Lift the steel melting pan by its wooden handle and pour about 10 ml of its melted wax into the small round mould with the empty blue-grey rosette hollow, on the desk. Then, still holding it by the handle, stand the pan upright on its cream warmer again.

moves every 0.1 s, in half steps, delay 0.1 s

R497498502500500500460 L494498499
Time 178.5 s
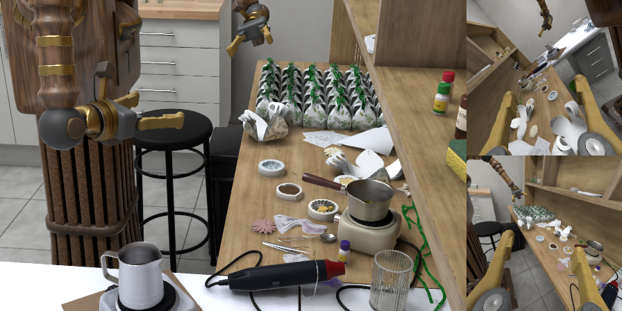C526 R467603510560517579578511438100e422525496 L512613650486516402410538519100e469550732

R501502502499502503460 L497498502
R509506504498504508460
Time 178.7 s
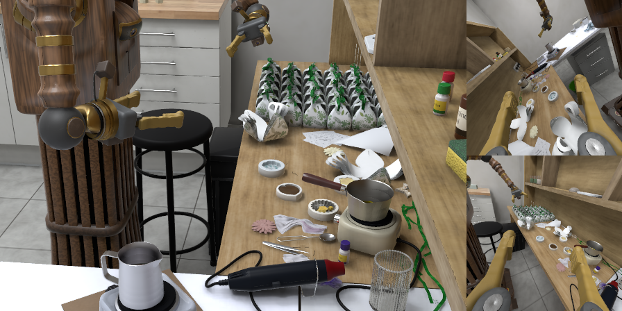C526 R467603510560517578578512438081e422525496 L512613650486516402410538519100e469550732

R528516507497508518467
R550528509494514529500
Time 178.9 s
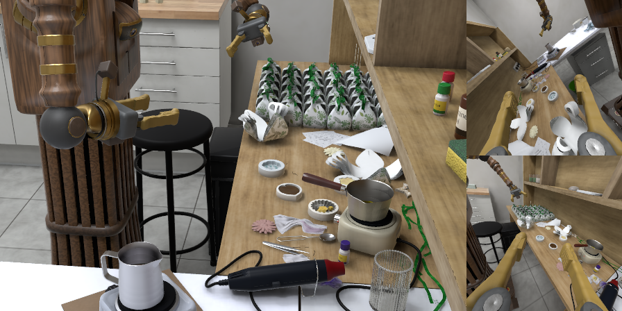C526 R469604510560519577576514437048e423524497 L512613650486516402410538519100e469550732

R572540514493520542500
R591550519489526551500
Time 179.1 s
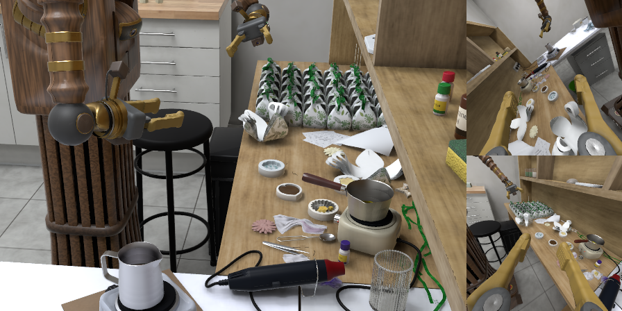C526 R474607511562526574572520433048e427523499 L512613650486516402410538519100e469550732

R602556522488528557500
R606558524486530561500e616494586
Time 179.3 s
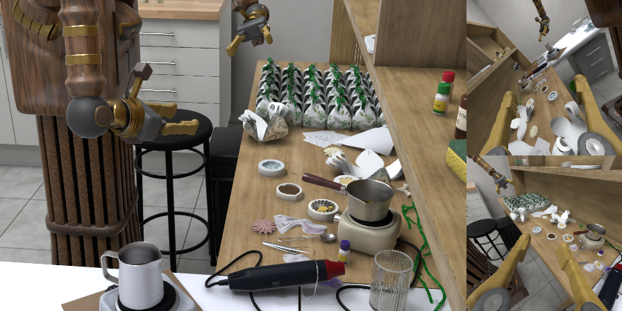C526 R482611513562538569563528428048e433521503 L512613650486516402410538519100e469550732

R608560523487530562500e623502598
R608560523487532562500e625514608
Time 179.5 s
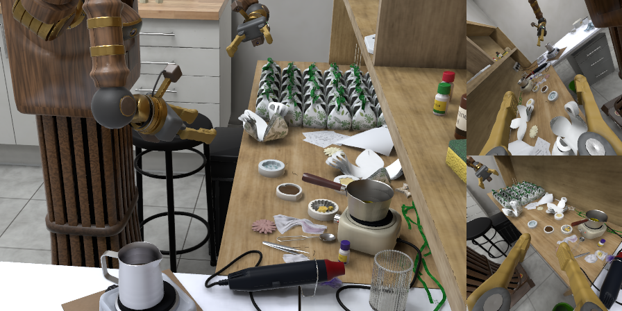C526 R491616514559550563552535422048e441520510 L512613650486516402410538519100e469549732

R608560523487532562500e622526615
R606560524487532562500e621542620
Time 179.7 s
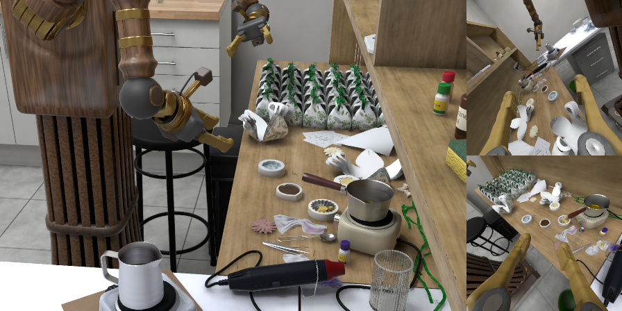C526 R500621516555562556539540417048e449520518 L512613650486516402410538519100e469550732

R605558522487532562500e619558624
R603558523487532562500
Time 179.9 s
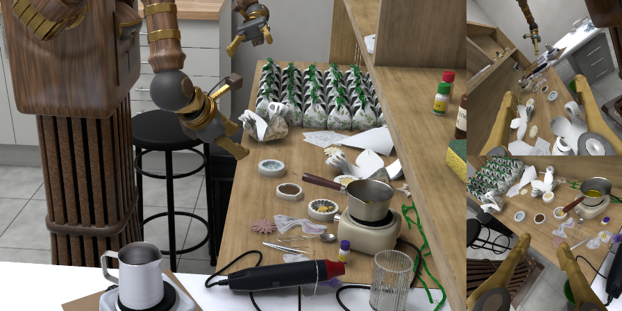C526 R508626517547573549524543413048e457522528 L512613650486516402410538519100e469550732

R601554523488532564500
R598554522486532565500
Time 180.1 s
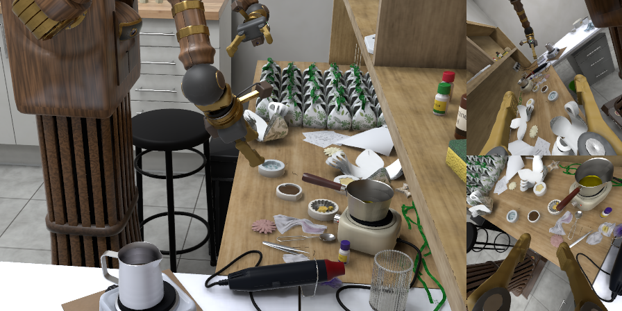C526 R516630519538582543509543410048e465527537 L512613650486516402410538519100e469550732

R592550521486534565500
R584548519486532565500
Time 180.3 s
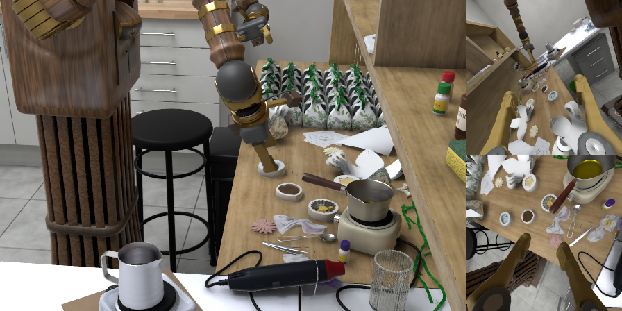C526 R524634520526589538494541409048e471534545 L512613650486516402410538519100e469550732

R570540518486530561500
R553532514488526552500
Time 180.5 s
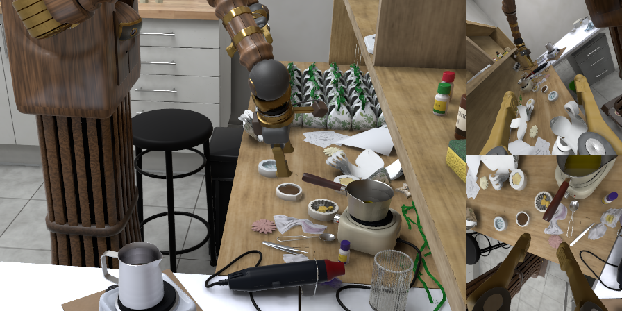C526 R531638522513593533480535409048e476544549 L512613650486516402410538519100e469550732

R535524511490522541500
R520514509492516529500
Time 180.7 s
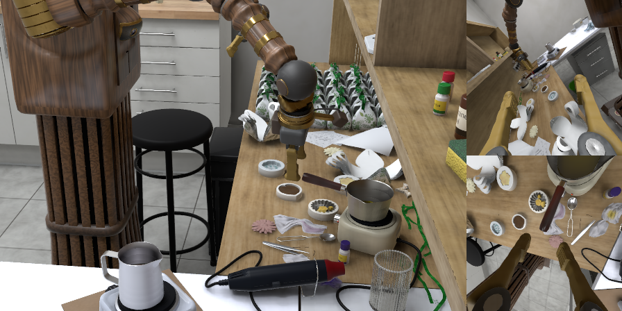C526 R535640523502595530470529409048e478552549 L512613650486516402410538519100e469550732

R506508506494510518500
hold
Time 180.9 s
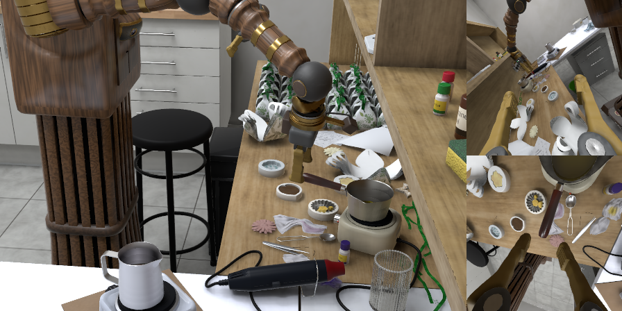C526 R537641523497596528465525410048e478556549 L512613650486516402410538519100e469550732

hold
hold
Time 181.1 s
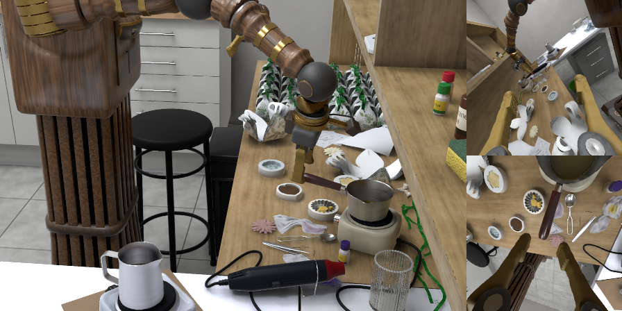C526 R537642523496596527464524410048e479557548 L512613650486516402410538519100e469550732

hold
hold
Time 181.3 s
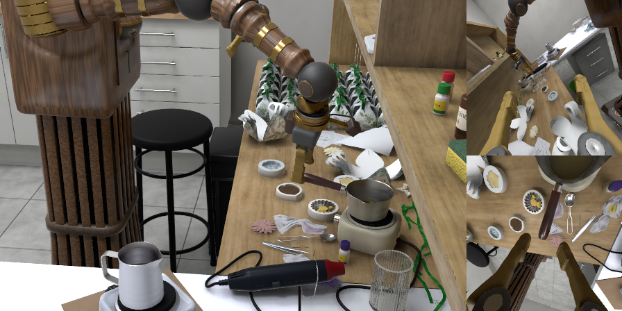C526 R537642523496596527464524410048e479557548 L512613650486516402410538519100e469550732

hold
hold
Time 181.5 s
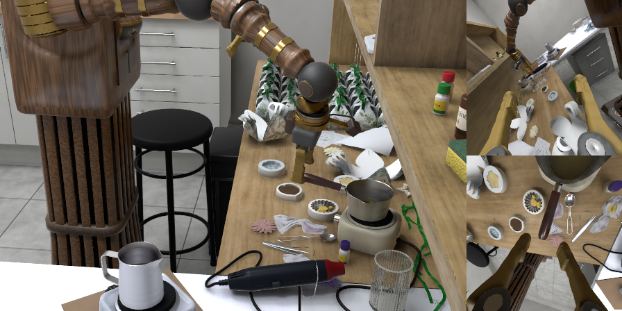C526 R537642523496596527464524410048e479557548 L512613650486516402410538519100e469550732

R490496504
hold
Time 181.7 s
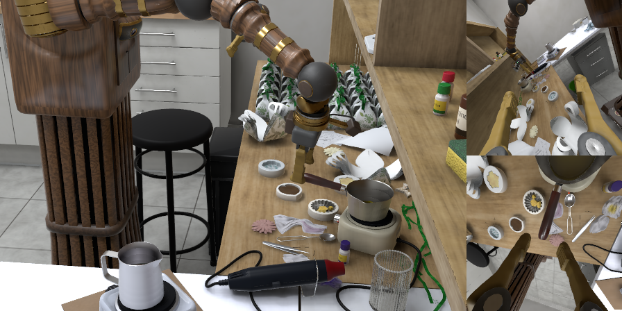C526 R537642523496596527464524410048e479557548 L512613650486516402410538519100e469550732

hold
hold
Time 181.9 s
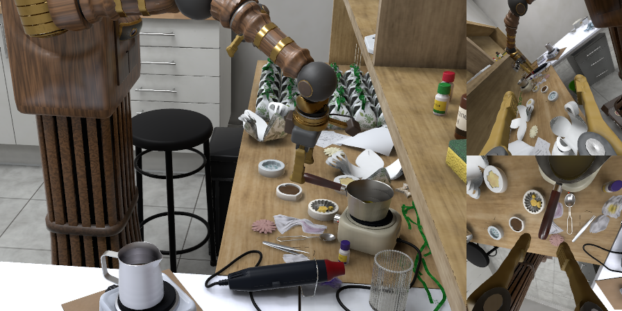C526 R537642523496596527464524410048e479557549 L512613650486516402410538519100e469550732

R496504505
R499514506500502500500
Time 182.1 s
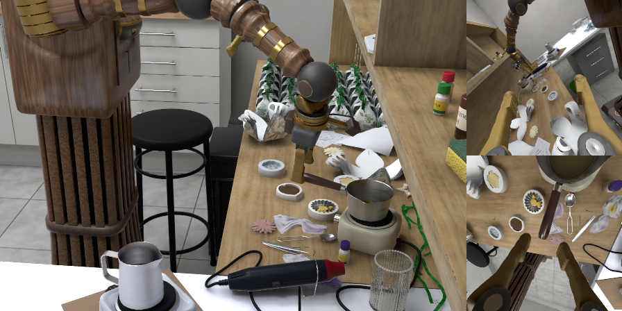C526 R537642523496596527464524410048e479557549 L512613650486516402410538519100e469550732

R501526506501504502500
R502534508
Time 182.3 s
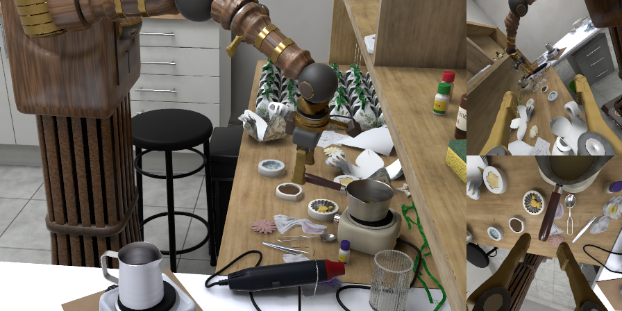C526 R538644523496596527463524410048e479560548 L512613650486516402410538519100e469550732

R502540511501504502500
R498542513
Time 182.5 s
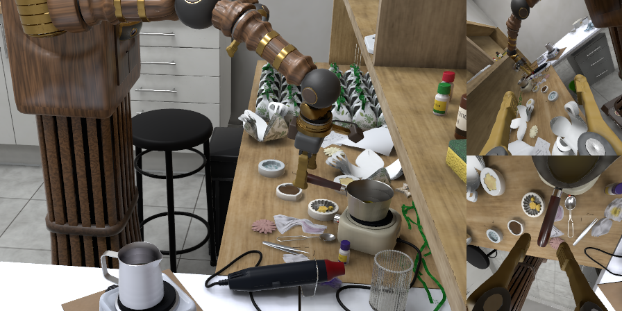C526 R539647524495596528462524410048e479563546 L512613650486516402410538519100e469550732

R493534511
R490526511
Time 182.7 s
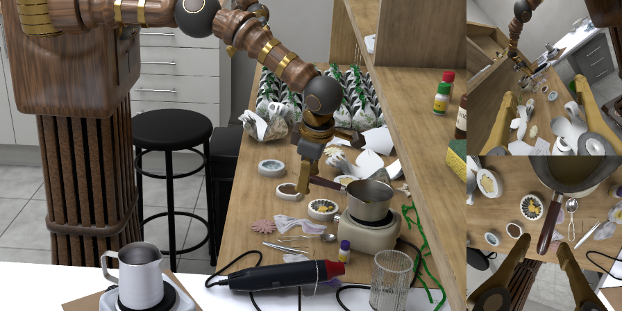C526 R541650524495596528462524411048e479567545 L512613650486516402410538519100e469550732

hold
hold
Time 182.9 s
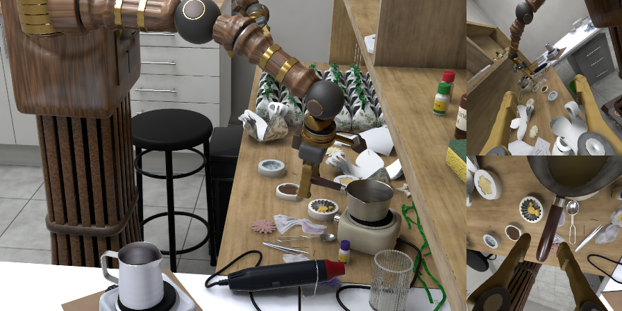C526 R541652525495596528462524411048e479569544 L512613650486516402410538519100e469550732

hold
hold
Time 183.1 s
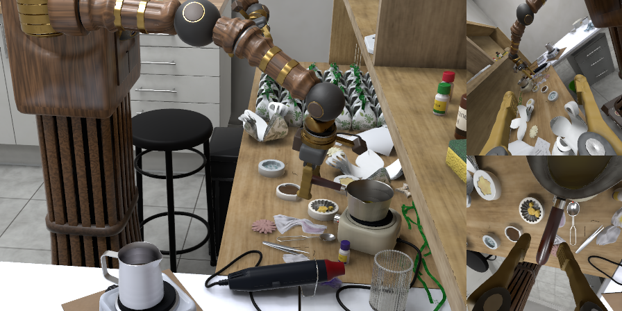C526 R541652525495596528462524411048e479570544 L512613650486516402410538519100e469550732

hold
hold
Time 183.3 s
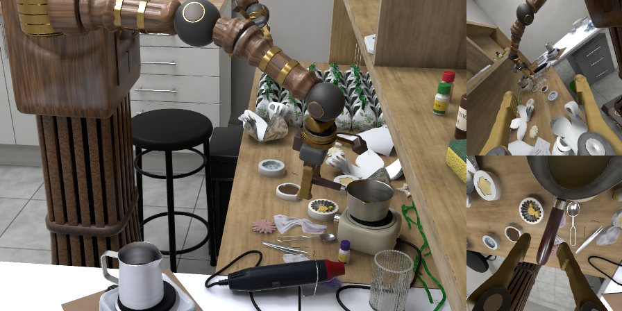C526 R542652525495596528462524411048e479570544 L512613650486516402410538519100e469550732

R476498503
R476500503500502500460
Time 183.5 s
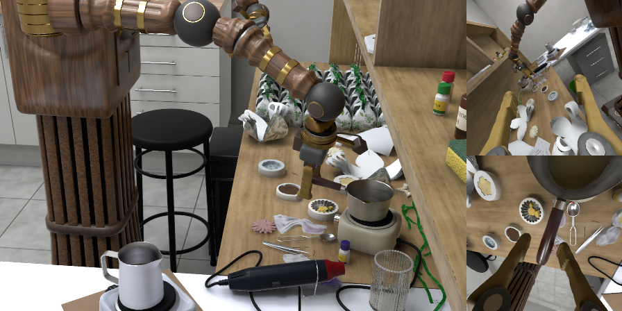C526 R542652525495596528462524411048e479569544 L512613650486516402410538519100e469550732

R477500505500502500460
R477500505501504502460
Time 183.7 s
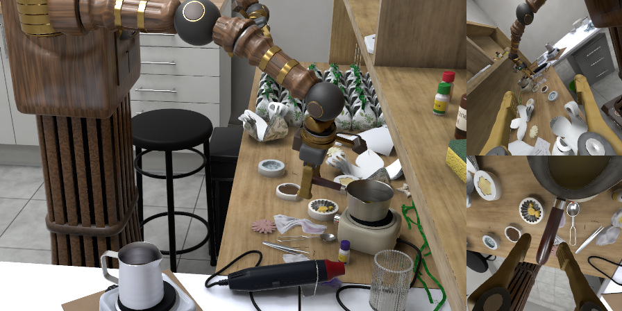C526 R541652525496596527462524411033e479569545 L512613650486516402410538519100e469550732

R477500505501502502467
hold
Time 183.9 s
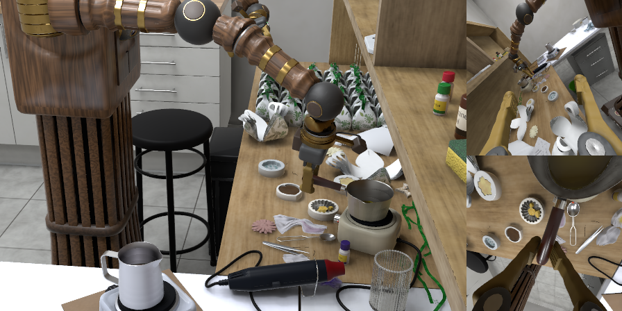C526 R542652525496596527462524411006e479569545 L512613650486516402410538519100e469550732

R478500502501502502500
hold
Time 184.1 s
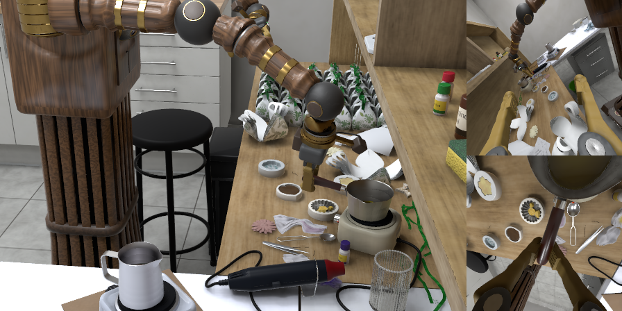C526 R542652525496596527462524411006e479569545 L512613650486516402410538519100e469550732

hold
R475496501
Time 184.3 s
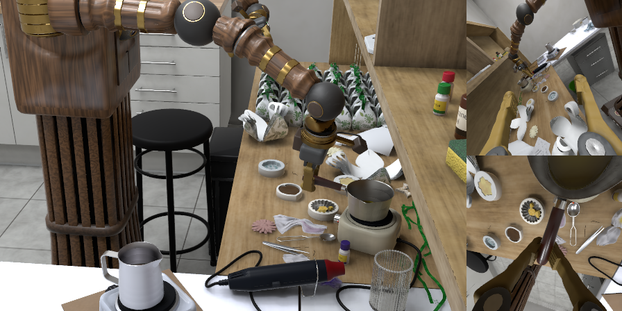C526 R542652525496596528462524411006e479569544 L512613650486516402410538519100e469550732

R475492501
R476486503
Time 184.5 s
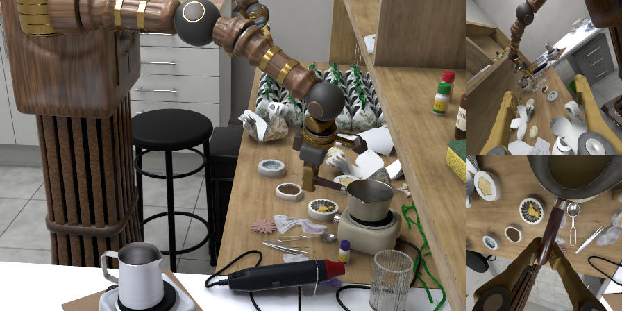C526 R541652525495596528462524411006e479569544 L512613650486516402410538519100e469550732

R479480504
R482480504
